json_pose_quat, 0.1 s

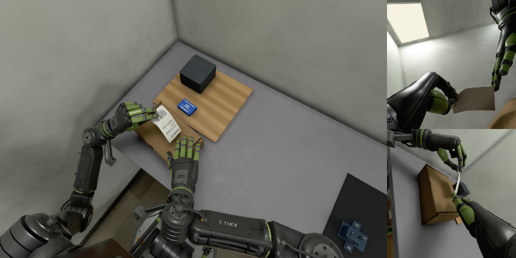R 361 86 89, 25 -1 -97, 75 64 19, 29, tips 56 104 74, 27 144 97, 4 153 102, -17 145 97, -40 123 85. L 437 265 176, 83 -50 -23, -9 29 -95, 0, tips 15 -41 124, 23 -51 125, 6 -52 125, -10 -43 56, -22 -42 51. Base. Camera 301 -23 710, 29 26 -92, 57 -82 -5
{"right": {"position": [0.361, 0.086, 0.089], "rotation": [0.117, 0.423, 0.897, 0.052], "gripper": 0.029, "thumb": [0.056, 0.104, 0.074], "index": [0.027, 0.144, 0.097], "middle": [0.004, 0.153, 0.102], "ring": [-0.017, 0.145, 0.097], "little": [-0.040, 0.123, 0.085]}, "left": {"position": [0.437, 0.265, 0.176], "rotation": [0.357, -0.314, 0.718, -0.508], "gripper": 0.000, "thumb": [0.015, -0.041, 0.124], "index": [0.023, -0.051, 0.125], "middle": [0.006, -0.052, 0.125], "ring": [-0.010, -0.043, 0.056], "little": [-0.022, -0.042, 0.051]}, "base": [0.000, 0.000, 0.000]}

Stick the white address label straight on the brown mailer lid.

{"right": {"position": [0.347, 0.080, 0.089], "rotation": [0.114, 0.403, 0.907, 0.035], "thumb": [0.056, 0.105, 0.074], "middle": [0.005, 0.153, 0.102], "little": [-0.041, 0.123, 0.085]}, "left": {"position": [0.415, 0.260, 0.178], "rotation": [0.375, -0.270, 0.712, -0.529], "thumb": [0.017, -0.051, 0.120], "index": [0.022, -0.044, 0.122], "middle": [0.006, -0.047, 0.123], "little": [-0.021, -0.042, 0.051]}}
